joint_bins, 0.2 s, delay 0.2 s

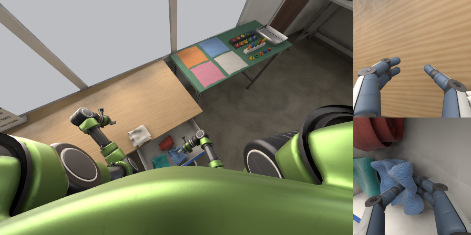R joints -7 -20 86 59 -94 60, 218 -55 708, -17 37 -91, 38 -83 -41, 10, tips 0 -20 145, 12 5 147, -12 8 146. L joints 37 -1 110 24 -109 59, 425 462 896, 20 37 -91, 9 -93 -36, 49, tips 0 34 145, 12 -32 147, -12 -32 147. Torso joints 680. Base. Head -5 66. Camera 91 -4 1663, 41 -4 -91, -9 -100 0

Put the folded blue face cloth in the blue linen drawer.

117 123 140 118 141 138 16 128 118 131 128 142 132 128 141 131 128 128 128 128 128 128 97 128 128 128 128 128 128 128 128 128 128 128 128 128 128 128
